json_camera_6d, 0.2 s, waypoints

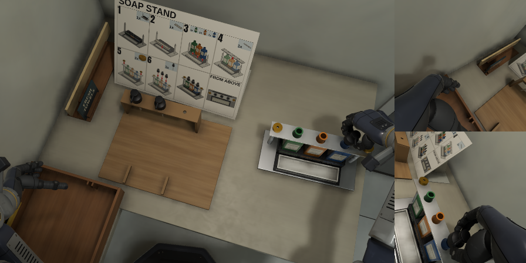R 406 16 939, 2 33 94, -39 -87 31, 26, tips 15 26 124, 23 67 125, 7 66 125, -10 43 56, -22 42 51. L -367 110 896, 60 -2 80, 75 36 -56, 96, tips 15 12 123, 21 -106 124, 4 -106 125, -13 -107 122, -28 -104 102. Base. Camera 1072, -1 -35 -94
{"right": {"position": [0.406, 0.016, 0.939], "rotation": [-0.922, 0.370, -0.111, -0.386, -0.867, 0.315], "gripper": 0.026, "thumb": [0.015, 0.026, 0.124], "index": [0.023, 0.067, 0.125], "middle": [0.007, 0.066, 0.125], "ring": [-0.010, 0.043, 0.056], "little": [-0.022, 0.042, 0.051]}, "left": {"position": [-0.367, 0.110, 0.896], "rotation": [0.277, -0.933, -0.228, 0.749, 0.359, -0.557], "gripper": 0.096, "thumb": [0.015, 0.012, 0.123], "index": [0.021, -0.106, 0.124], "middle": [0.004, -0.106, 0.125], "ring": [-0.013, -0.107, 0.122], "little": [-0.028, -0.104, 0.102]}, "base": [0.000, 0.000, 0.000]}

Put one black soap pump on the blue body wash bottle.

{"right": {"position": [0.406, 0.020, 0.948], "rotation": [-0.923, 0.370, -0.108, -0.385, -0.868, 0.314], "gripper": 0.011, "thumb": [0.016, 0.039, 0.121], "index": [0.023, 0.060, 0.124], "middle": [0.006, 0.059, 0.123], "ring": [-0.010, 0.043, 0.056], "little": [-0.021, 0.042, 0.051]}, "left": {"position": [-0.367, 0.110, 0.896], "rotation": [0.277, -0.933, -0.228, 0.749, 0.358, -0.558], "gripper": 0.096, "thumb": [0.015, 0.012, 0.123], "index": [0.021, -0.106, 0.124], "middle": [0.004, -0.106, 0.125], "ring": [-0.013, -0.107, 0.122], "little": [-0.028, -0.104, 0.102]}, "base": [0.000, 0.000, -0.001]}
